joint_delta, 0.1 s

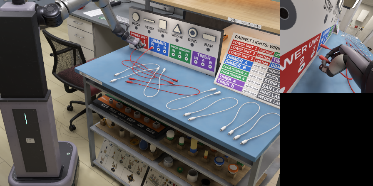R joints 119 45 -21 84 76 43 8, 345 -639 902, 29 -46 -84, -69 -71 14, 1, tips 17 29 90, 15 47 91, 6 38 52, -9 37 46. Torso joints 837. Base. Camera -1674 -580 1796, 85 -2 -52, -2 -100 1

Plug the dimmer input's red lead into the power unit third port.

R500500499503499501502499t500507497i502491495m500500500r500500500 B500500500
